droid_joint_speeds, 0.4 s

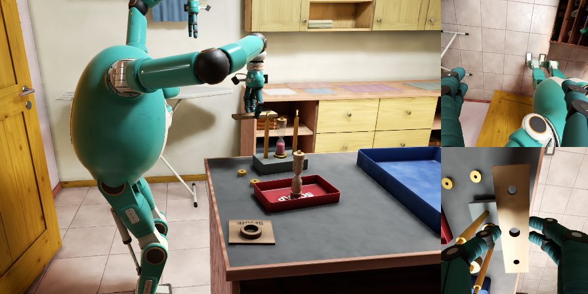R joints 92 71 -63 107 101 -97 -39, 442 -230 1049, 0 -1 -100, -12 99 -1, 35, tips 0 -26 145, 12 26 146, -12 26 146. L joints 17 138 25 96 -36 107 -62, 289 331 1297, 0 0 -100, 0 -100 0, 126, tips 0 75 145, 12 -74 147, -12 -74 147. Torso joints 476. Base. Camera 127 -1403 1355, 15 93 -34, 99 -16 -1

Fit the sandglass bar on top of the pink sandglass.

[0.23, -0.31, 0.01, -0.86, -0.07, -0.27, -0.49, 0.84, 0.000, -0.006, 0.002, 0.000, 0.004, 0.000, 0.000, 0.005, 0.002, 0.00, 0.00, 0.00, 0.00, 0.00, 0.00, 0.00, 0.00, 0.000, 0.000, 0.000, 0.000, 0.000, 0.000, 0.000, 0.000, 0.000, 0.000, 0.000, 0.000, 0.000]
